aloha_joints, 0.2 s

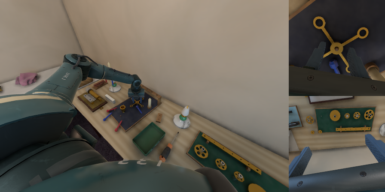R joints -12 129 36 103 -48 98 -147, 364 -314 458, 0 0 -100, 0 100 0, 110. L joints 89 50 -122 78 88 -54 -118, 523 379 40, 12 8 -99, 52 -85 0, 45. Torso joints 442. Base. Head 32 42. Camera 100 45 577, 63 40 -67, 54 -84 0
[1.558, 0.880, -2.134, 1.366, 1.542, -0.942, -2.057, 0.41, -0.208, 2.249, 0.632, 1.806, -0.839, 1.704, -2.562, 1.00, 0.442, 0.000, 0.000, 0.000, 0.565, 0.733]

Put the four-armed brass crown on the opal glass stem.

[1.536, 0.866, -2.131, 1.342, 1.544, -0.928, -2.062, 0.41, -0.208, 2.249, 0.632, 1.806, -0.838, 1.703, -2.562, 1.00, 0.442, 0.000, 0.000, 0.000, 0.565, 0.733]
